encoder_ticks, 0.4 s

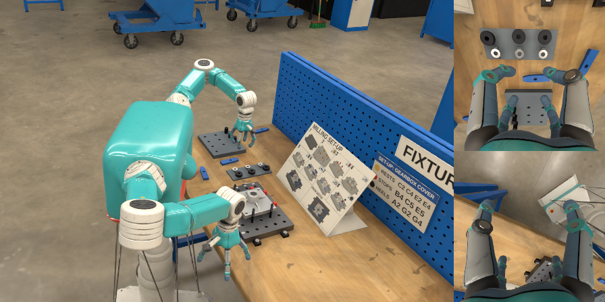R joints 124 101 -124 140 -79 72 133, 289 -357 166, -1 0 -100, -17 98 0, 126, tips 0 -73 123, 72 0 123, 0 72 123, -72 0 123. L joints 54 95 -51 131 -83 83 -56, 328 372 138, 0 -1 -100, -29 -96 1, 62, tips 0 37 123, 37 0 123, 0 -38 123, -37 0 123. Torso joints 448. Base. Camera 287 -1224 1079, -1 85 -53, 100 5 6
3455,3195,634,3635,1154,2872,3563,126,0,-73,123,72,0,123,0,72,123,-72,0,123,2657,3126,1468,3541,1100,2990,1413,62,0,37,123,37,0,123,0,-38,123,-37,0,123,448,0,0,2048

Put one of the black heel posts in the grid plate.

3456,3195,635,3637,1153,2873,3564,126,0,-73,123,72,0,123,0,72,123,-72,0,123,2613,3211,1471,3521,1123,2941,1313,62,0,38,123,38,0,123,0,-38,123,-38,0,123,448,0,0,2048
